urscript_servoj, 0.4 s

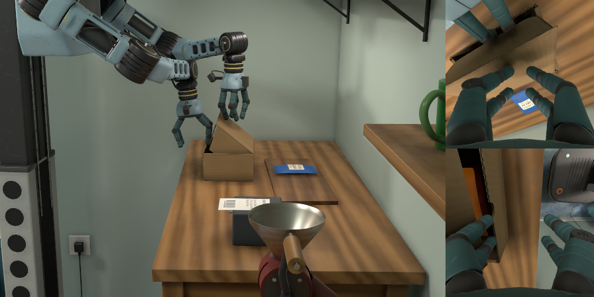R joints 54 -6 -90 71 -132 81 78, 397 109 89, 12 0 -99, -99 -3 -12, 70, tips 18 -45 132, 19 42 132, -19 42 132, -19 -45 131. L joints 48 18 -51 79 -135 100 106, 523 111 172, 2 1 -100, 44 90 1, 16, tips 19 17 131, 19 -15 131, -19 -17 131, -19 17 131. Torso joints 895. Base. Camera 654 -1688 524, -9 97 -25, 100 9 0
servoj([0.9470, -0.0976, -1.5732, 1.2429, -2.3059, 1.4109, 1.3692]) # right
rq_move(94) # right
set_thumb([0.018, -0.045, 0.132]) # right
set_index([0.019, 0.042, 0.132]) # right
set_middle([-0.019, 0.042, 0.132]) # right
set_ring([-0.019, -0.045, 0.131]) # right
servoj([0.8347, 0.3135, -0.8875, 1.3864, -2.3601, 1.7458, 1.8587]) # left
rq_move(219) # left
set_thumb([0.019, 0.017, 0.131]) # left
set_index([0.019, -0.015, 0.131]) # left
set_middle([-0.019, -0.017, 0.131]) # left
set_ring([-0.019, 0.017, 0.131]) # left
set_torso([0.895])
set_base([0.000, 0.000, 0.0000])

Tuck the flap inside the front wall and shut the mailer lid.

servoj([0.9417, -0.0679, -1.6377, 1.3581, -2.4308, 1.4114, 1.4961]) # right
rq_move(105) # right
set_thumb([0.018, -0.045, 0.131]) # right
set_index([0.019, 0.043, 0.131]) # right
set_middle([-0.019, 0.044, 0.131]) # right
set_ring([-0.019, -0.044, 0.131]) # right
servoj([0.7601, 0.3524, -0.9151, 1.4579, -2.3663, 1.7137, 1.8968]) # left
rq_move(213) # left
set_thumb([0.019, 0.016, 0.130]) # left
set_index([0.019, -0.017, 0.131]) # left
set_ring([-0.019, 0.017, 0.132]) # left
set_base([0.000, 0.000, 0.0002])
